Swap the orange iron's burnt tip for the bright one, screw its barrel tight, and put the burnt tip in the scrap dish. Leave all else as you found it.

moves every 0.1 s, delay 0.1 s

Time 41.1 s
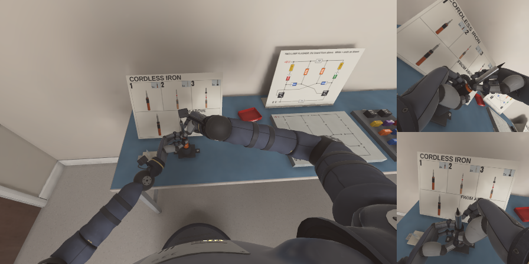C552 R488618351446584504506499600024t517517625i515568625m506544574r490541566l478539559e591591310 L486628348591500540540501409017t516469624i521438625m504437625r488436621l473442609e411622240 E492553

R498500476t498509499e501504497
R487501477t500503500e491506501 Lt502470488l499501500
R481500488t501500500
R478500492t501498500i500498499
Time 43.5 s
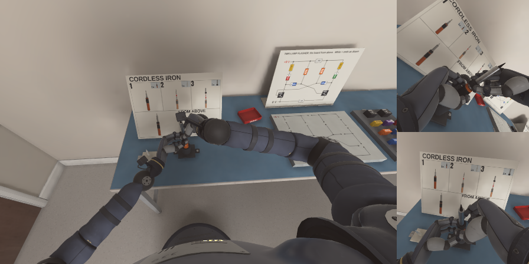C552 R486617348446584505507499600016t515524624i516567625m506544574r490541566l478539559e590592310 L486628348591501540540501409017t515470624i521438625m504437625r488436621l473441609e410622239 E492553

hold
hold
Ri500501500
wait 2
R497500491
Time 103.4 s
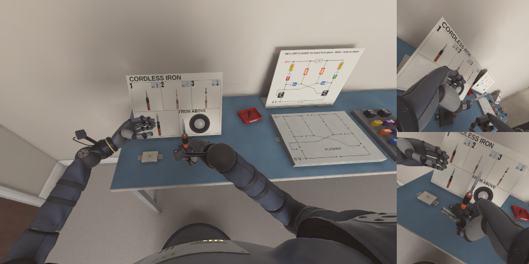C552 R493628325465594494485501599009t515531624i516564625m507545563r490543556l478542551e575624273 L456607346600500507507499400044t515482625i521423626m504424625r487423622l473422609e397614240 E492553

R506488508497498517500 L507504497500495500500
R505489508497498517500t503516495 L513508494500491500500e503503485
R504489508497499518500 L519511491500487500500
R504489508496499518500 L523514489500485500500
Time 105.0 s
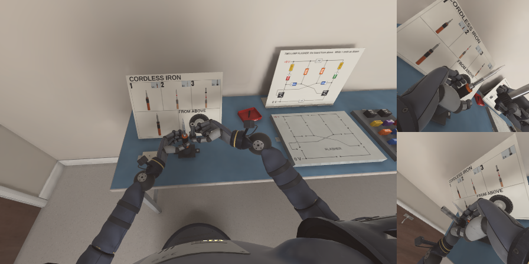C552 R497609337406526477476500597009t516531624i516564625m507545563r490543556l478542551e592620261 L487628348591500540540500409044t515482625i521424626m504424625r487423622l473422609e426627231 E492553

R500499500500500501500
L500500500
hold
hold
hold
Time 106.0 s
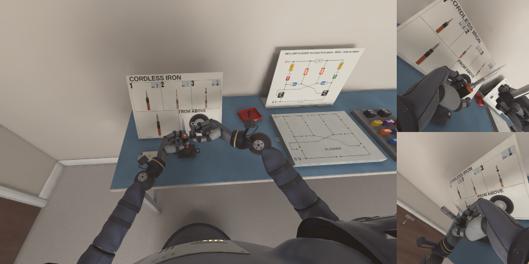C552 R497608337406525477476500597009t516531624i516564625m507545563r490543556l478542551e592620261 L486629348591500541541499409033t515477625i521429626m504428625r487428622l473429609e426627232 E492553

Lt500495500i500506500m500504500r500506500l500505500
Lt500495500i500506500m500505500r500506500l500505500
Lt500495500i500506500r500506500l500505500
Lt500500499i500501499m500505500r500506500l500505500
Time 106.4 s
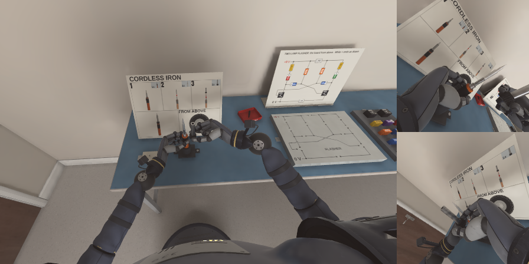C552 R497608337406525477476500597009t516531624i516564625m507545563r490543556l478542551e592620261 L487629348591500541541499409022t515472625i521436626m504434625r487435622l472434609e426627232 E492553

Li500500499m500505500r500500499l500505500
Lm500505500l500506500
Lt501485496i500508498m500501499r500503499l500502500
Lt502472491i499515496m500504497r500503499
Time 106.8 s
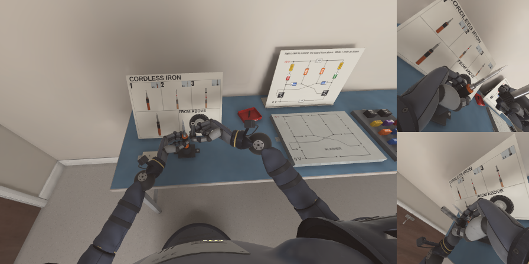C552 R497608337406525477476500597009t516531624i516564625m507545563r490543556l478542551e592620261 L487629348591500541541500409022t515474624i521436625m504438626r487436621l472441610e426627232 E492553

Lt504463486i499519494m500507496r501504499
L499500499t503466486m500508496r501505498l501502499
L498500498t503469487i499519493m500509496l501504499
hold
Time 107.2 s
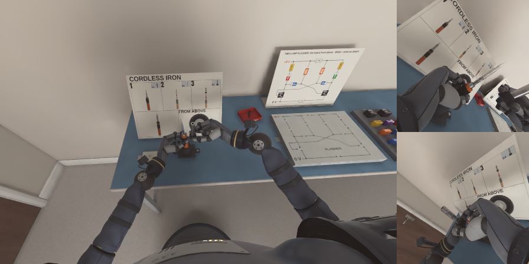C552 R497608337406525477476500597009t516531624i516564625m507545563r490543556l478542551e592620261 L486628348591500540540500409016t516469624i520438626m504437625r488436621l472440609e426627231 E492553

L497500498l501503499
R499500499
L497500498
hold
hold
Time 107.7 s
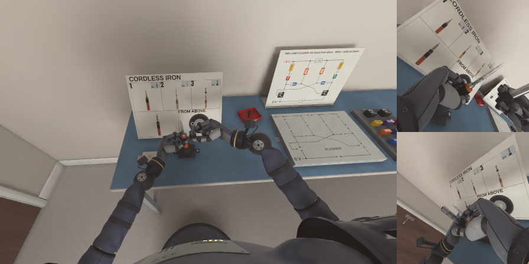C552 R497608337406524477476500597009t516531624i516564625m507545563r490543556l478542551e592620261 L486628348591500540540500409016t515469624i519438626m503437625r487436621l472440609e426628231 E492553

hold
R499491499500500498500
R499481500500500497500
R498468502500500496500
R495461503500500495500
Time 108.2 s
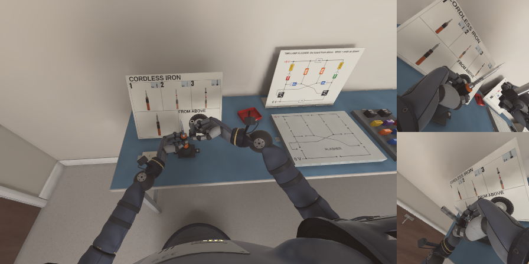C552 R497603337407527477476501597009t516531624i516564625m507545563r490543556l478542551e592619266 L486628348591500540540500409016t515469624i519438626m503437625r487436621l472440609e426628231 E492553

R489467509500500495500
R482479515
R478491519500499499500
R479501518
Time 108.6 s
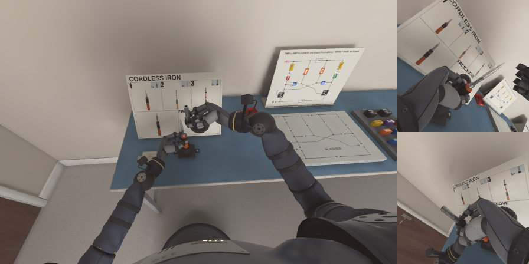C552 R492592341408532477476502597009t516531624i516564625m507545563r490543556l478542551e588618277 L486628348591500540540500409016t515469624i519438626m503437625r487436621l472440609e426628231 E492553

R486510512
R493516505500501500500
R498518501
R500515500 Lt503470487i501520492
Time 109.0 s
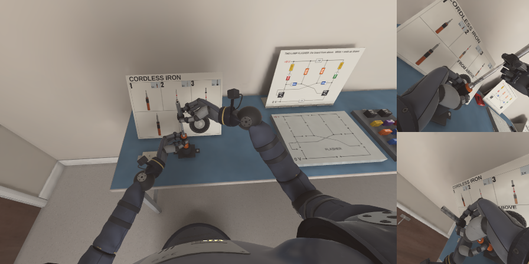C552 R486595347408532476476502597009t516531624i516564625m507545563r490543556l478542551e583618281 L486628348591500540540500409016t515469624i519438626m503437625r487436621l472440609e427628231 E492553

R500509499
R499504499
R499501499
hold
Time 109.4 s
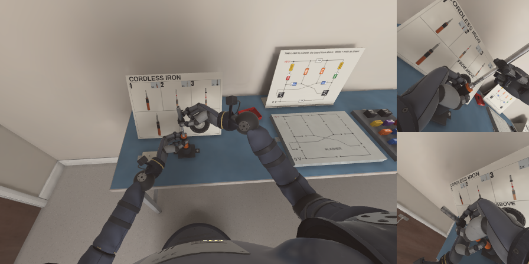C552 R486600347408532477476503597009t516531624i516564625m507545563r490543556l478542551e583619279 L486628348592500540540500408016t516469624i523438626m504437625r488436621l472440609e426627231 E492553

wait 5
R499499498
hold
R499499498
hold
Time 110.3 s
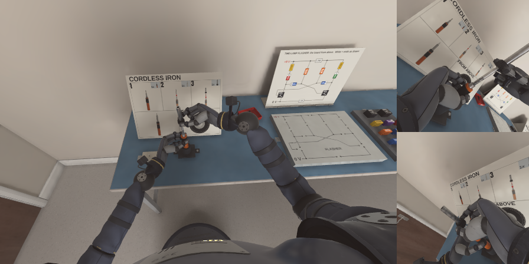C552 R486600347408532477476502597009t516531624i516564625m507545563r490543556l478542551e583619279 L486629348592500540540500408016t516469624i523438626m504437625r488436621l472440609e426627231 E492553

hold
R499504499
R499508499
R499509499500500501500 Lt502470488
R499508499
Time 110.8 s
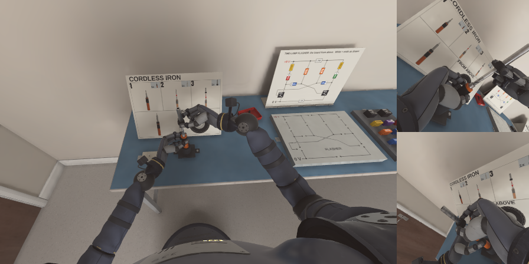C552 R486602347408532477476502597009t516531624i516564625m507545563r490543556l478542551e583620278 L486629348592500540540500408016t516469624i523438626m504437625r488436621l472440609e426627231 E492553

R500506498
R500503499
R499501500
R499500500
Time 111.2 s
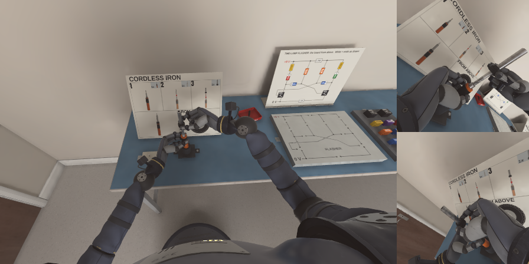C552 R486605347408531477476502597009t516531624i516564625m507545563r490543556l478542551e583620276 L486629348592500540540500408016t516469624i523438626m504437625r488436621l472440609e426627231 E492553

R498500500
R498500499 Li497520491l501502500
R498500497
hold
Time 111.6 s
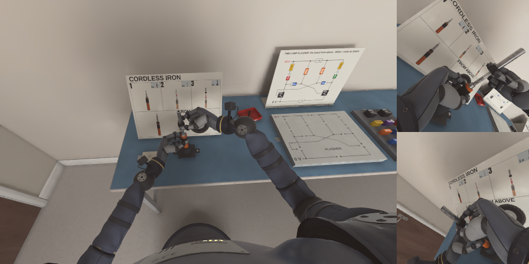C552 R486605348408531477476502597009t516531624i516564625m507545563r490543556l478542551e583620277 L486628348592500540540500408016t516469624i522439625m504437625r488436621l472440609e426627231 E492553

R500499497
R501499498
R502500499
hold
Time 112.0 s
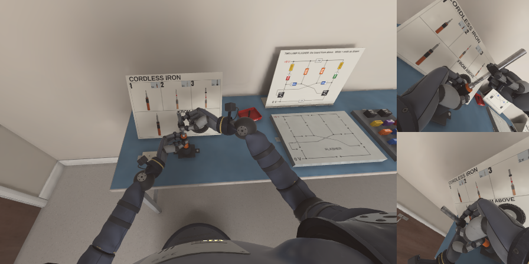C552 R486605347408531477476502597009t516531624i516564625m507545563r490543556l478542551e583620276 L486628348592500540540500408016t515469624i520439625m504437625r487436621l472440609e426627231 E492553

R500500500
R499500501
hold
R498500499
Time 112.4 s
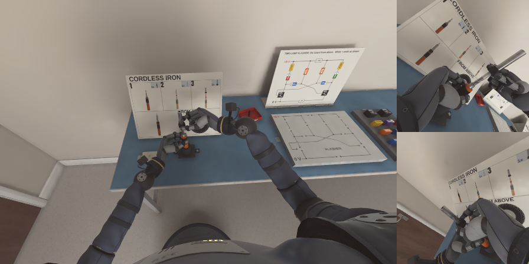C552 R486605347408531477476502597009t516531624i516564625m507545563r490543556l478542551e584620276 L486628348592500540540500408016t515469624i520438625m504437625r487436621l472440609e426627231 E492553

R498501498
hold
R499501499
hold
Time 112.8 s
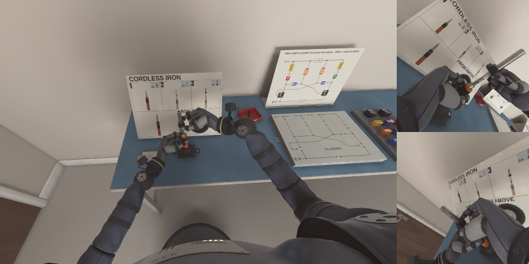C552 R486605347408531477476502597009t517531624i516564625m507545563r490543556l478542551e583620276 L486628348592500540540500408016t515469624i520438625m504437625r487436621l472440609e426627231 E492553

hold
R499507499
R499514500
R499519499500500499500t499516495i501486496 Lt503471489m501509497r500506498l501503499
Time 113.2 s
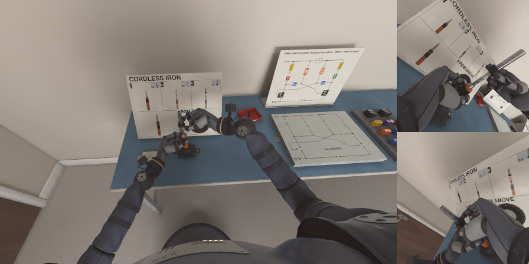C552 R486607348408531477476502597009t519530624i517564625m507545563r490543556l478542551e583620276 L486628348591500540540500409016t515469624i520438625m503437625r487436621l472440609e426627231 E492553

R499519499
R500511499t499507498
R500506499t499508497i501492497
R499503500i501491497
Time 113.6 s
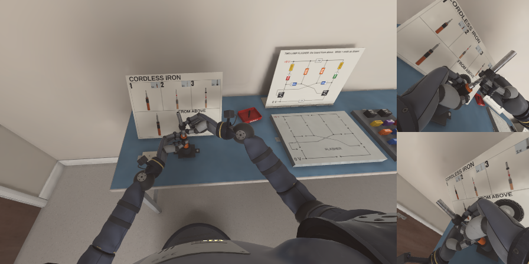C552 R486612347408531477476502597000t518538622i517557623m507545563r490543556l478542551e584621274 L486628348592500540540500408016t515469624i520439625m504437625r487436621l472441609e426627231 E492553

R499503501t499509497i501490497
hold
R498502499t499510497
R498502498t499511497i502490497
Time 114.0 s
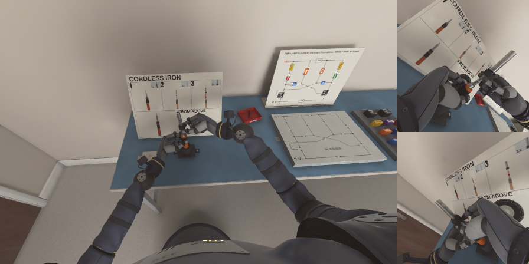C552 R486613348408531477476502597000t519537622i516556623m507545563r490543556l478542551e584621274 L486628348591500540540500409016t515469624i520439625m504437625r487436621l472441609e426627231 E492553

R498502497t498512496i502490496
R499502497
R500502497i502488495
R500503498
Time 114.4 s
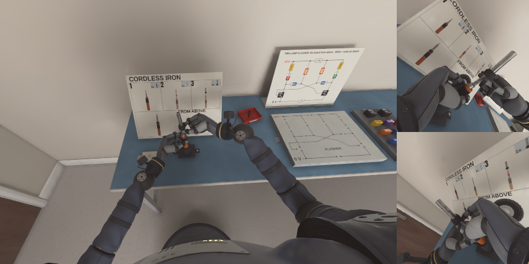C552 R486613347408531477477502597000t519538622i517557624m507545563r490543556l478542551e584621274 L486628348592500540540500408016t515469624i520439625m504437625r487436621l472441609e426627231 E492553

R500503499
R500502500
R500502501
R499503500
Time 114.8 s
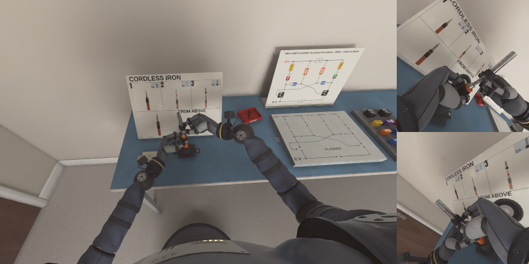C552 R487613347408531477476502597000t519538623i517557624m507545563r490543556l478542551e584621274 L486628348592500540540500408016t515469624i520439625m504437625r487436621l472441609e426627231 E492553

R498504499
R499507499
R499511499
R499513499
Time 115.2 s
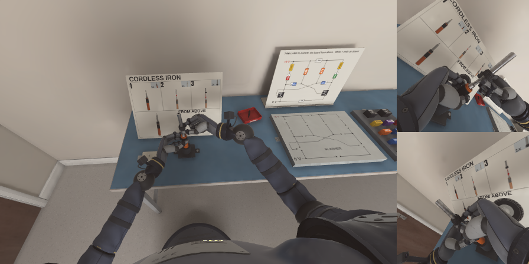C552 R486615348408531477476501597000t519538623i517557624m507545563r490543556l478542551e584621273 L486628348591500540540500409016t515469624i520439625m504437625r487436621l472441609e426627231 E492553

R499511499
R500509500
R500508500
R500508500
